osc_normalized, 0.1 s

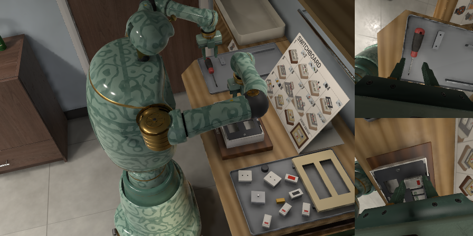R 456 43 104, 0 0 -100, 100 -4 0, 44. L 409 370 110, 0 0 -100, 100 -2 0, 44. Base. Camera 85 -1005 1242, 6 67 -74, 97 -21 -11

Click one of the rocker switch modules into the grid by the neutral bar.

[0.000, 0.000, -0.022, 0.000, 0.000, 0.000, 0.39, 0.000, 0.000, 0.000, 0.000, 0.000, 0.000, 0.20, 0.000, 0.000, 0.000]
